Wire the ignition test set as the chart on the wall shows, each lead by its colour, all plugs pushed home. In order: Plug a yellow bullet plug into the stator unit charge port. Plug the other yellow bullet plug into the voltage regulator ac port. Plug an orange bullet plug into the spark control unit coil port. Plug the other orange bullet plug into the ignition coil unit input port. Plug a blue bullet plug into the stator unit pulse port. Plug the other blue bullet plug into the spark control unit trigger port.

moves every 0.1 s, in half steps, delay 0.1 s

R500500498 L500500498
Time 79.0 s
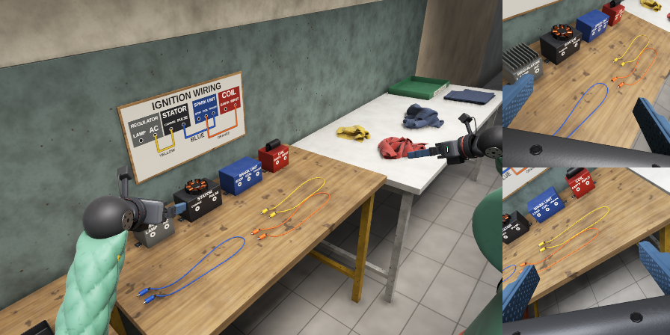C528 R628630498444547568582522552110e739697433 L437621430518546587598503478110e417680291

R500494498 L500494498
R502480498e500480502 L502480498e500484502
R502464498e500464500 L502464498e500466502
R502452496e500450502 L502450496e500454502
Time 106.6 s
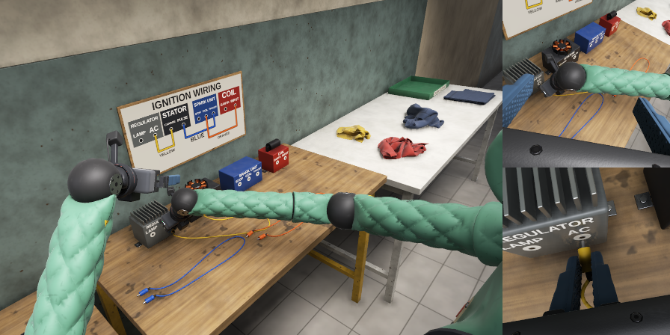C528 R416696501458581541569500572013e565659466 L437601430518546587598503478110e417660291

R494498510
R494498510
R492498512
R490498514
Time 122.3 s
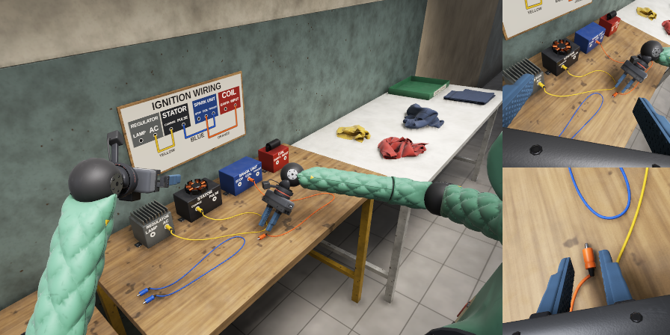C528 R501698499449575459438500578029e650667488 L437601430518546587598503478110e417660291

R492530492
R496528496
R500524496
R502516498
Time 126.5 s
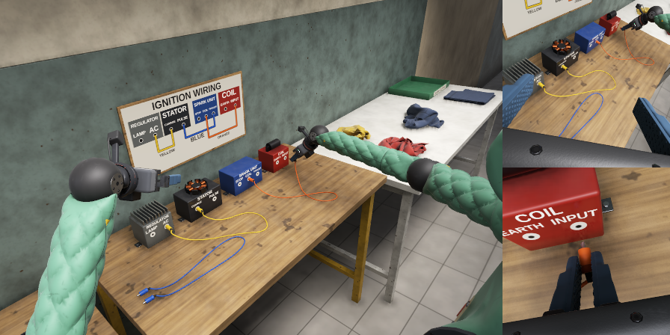C528 R541695626452575545569501572013e637649495 L437601430518546587598503478110e417660291

hold
hold
hold
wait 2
R500498496
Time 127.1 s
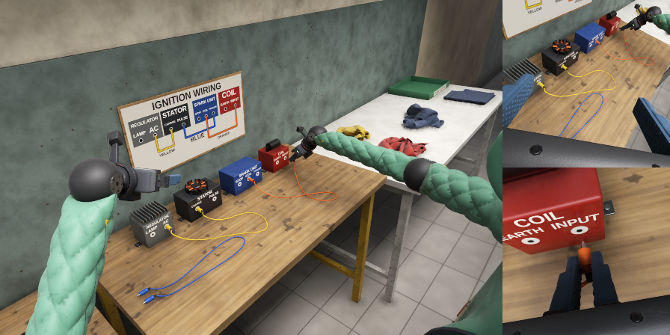C528 R540696626452575545569500573013e634648495 L437600430518546587598503478110e417660291

hold
hold
hold
R496498502500502500500
R490498508
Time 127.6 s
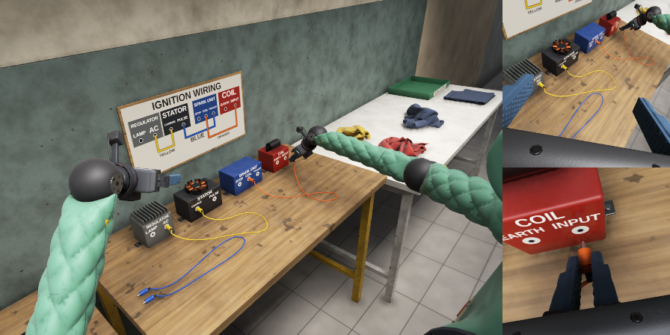C528 R540696626452575545569500573013e634648495 L437600430518546587598503478110e417660291

R486498508
R488496506
R490496506
R490498506
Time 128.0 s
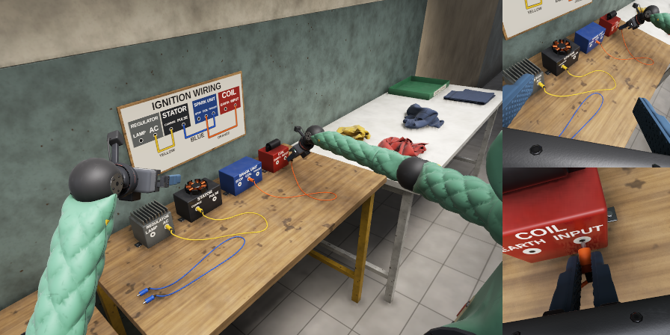C528 R537696628452575545569501572013e628647495 L437601430518546587598503478110e417660291

R492498508
R490498510
R490498510502500500500
R488498510
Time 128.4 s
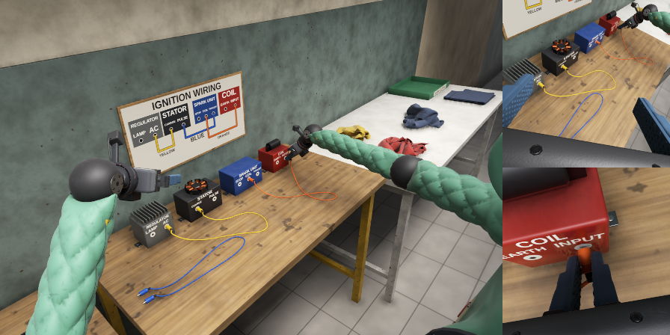C528 R536696630453576544569501572013e622645494 L437600430518546587598503478110e417660291

hold
hold
hold
R498498502
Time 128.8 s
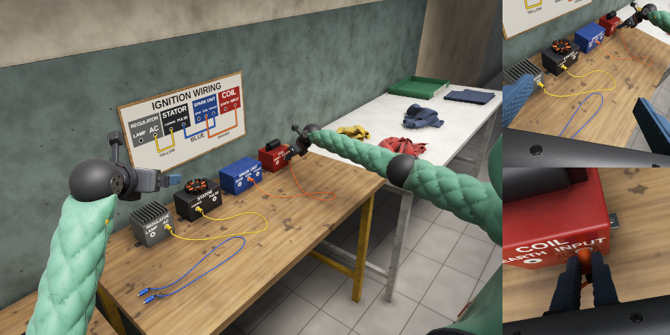C528 R535696630453577544569501572013e619643494 L437600430518546587598503478110e417660291

R498498500504502502516
R500498500
R500500498502500502500
R502498496
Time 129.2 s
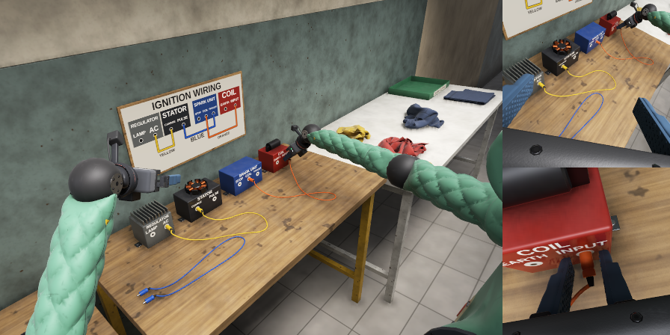C528 R534696631453576545569500572029e619644494 L437601430518546587598503478110e417660291

R504496494
R506488488
R508480478
R500468452500498500500
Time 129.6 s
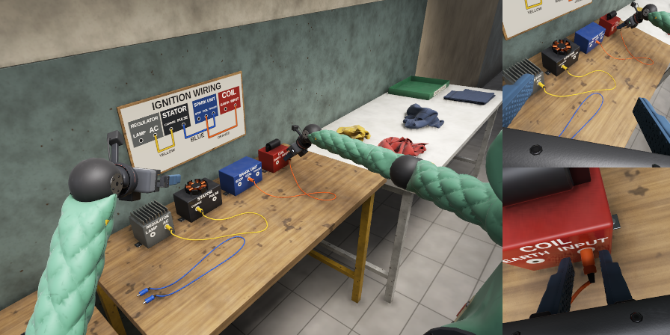C528 R535695629453576545569500572029e622645495 L437601430518546587598503478110e417660291

R486464424500494502500
R470466404500486502500
R456474396500482500500
R446478396500478500500
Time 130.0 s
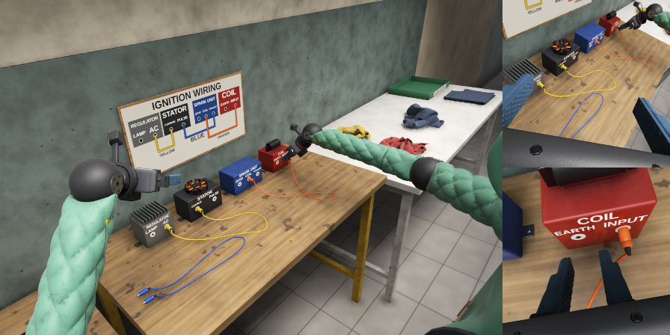C528 R530688613450575543565500576029e640648495 L437600430518546587598503478110e417660290

R442484392500476502500
R442484396500478502500
R438488394498478502500
R438488396498476500500
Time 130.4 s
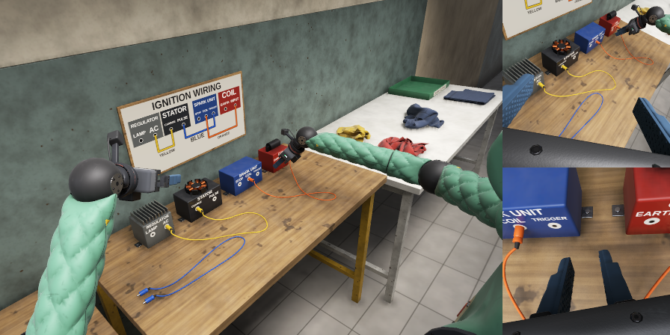C528 R518685592444575535552499585029e647651494 L437600430518546587598503478110e417660291

R438492398500476500500
R436492396500478502500
R436494398500478502500
R436494398498478500500
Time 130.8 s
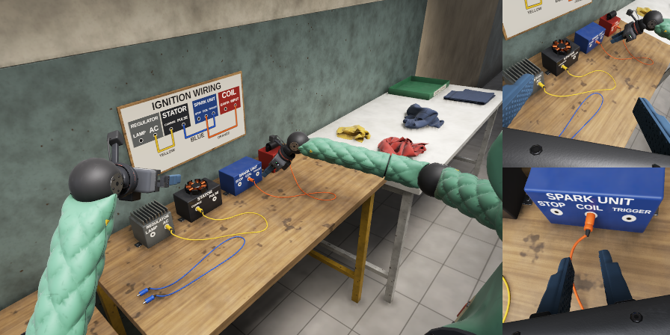C528 R504683571438574526538500592029e646653493 L437601430518546587598503478110e417660291

R434496398498476500500
R436498398500476500500
R436498400500478502500
R434498398500478502500
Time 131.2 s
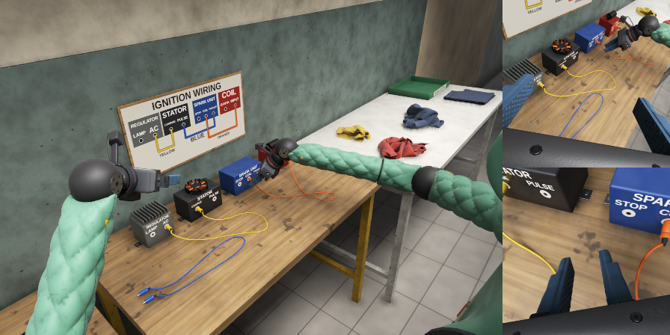C528 R489683550435575515522500598029e641655493 L437601430518546587598503478110e417660291

R438500404500478500500
R436500400500478500500
R436500402500478500500
R434502400498478502500
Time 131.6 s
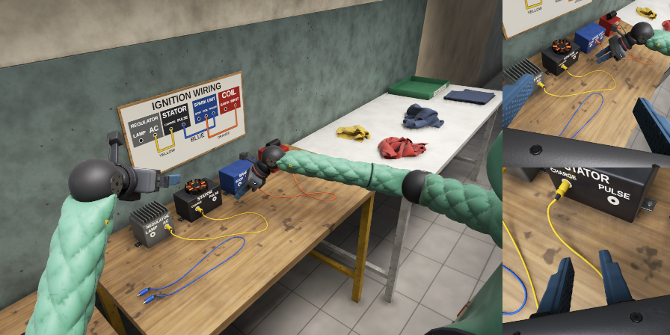C528 R475683530433574505507500600029e632657492 L437601430518546587598503478110e417660291

R436502402498478502500
R434504400500478500500
R436502404500478500500
R436504402500478502500
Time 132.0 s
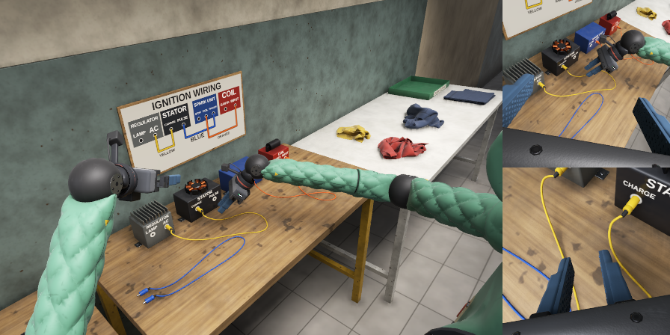C528 R459684510433574494490500600029e620660489 L437601430518546587598503478110e417660291

R438506404500480502500
R436506402500478500500
R436506404500478500500
R434508402500478502500
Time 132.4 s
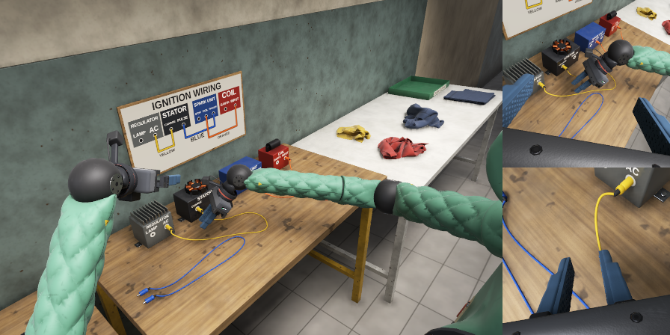C528 R445685490435574483475500597029e607661486 L437601430518546587598503478110e417660291

R436510404500478502500
R436508404500478500500
R436510406500478500500
R436514406500478502500
